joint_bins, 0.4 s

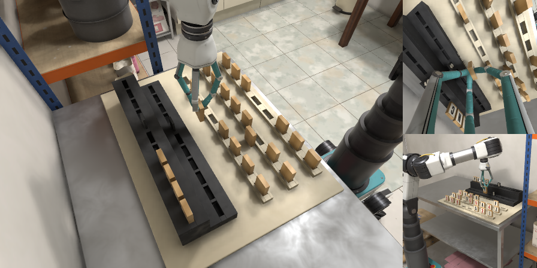R joints 113 46 -116 92 -79 75 102, 572 -209 950, 7 0 -100, -49 87 -3, 6, tips 0 -5 198, 14 10 199, -5 2 197. Torso joints 337. Base. Camera 749 209 1457, -23 -53 -81, -89 46 -5

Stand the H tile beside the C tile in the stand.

118 86 134 54 146 138 94 0 128 128 128 128 128 128 128 128 128 128 128 128 128
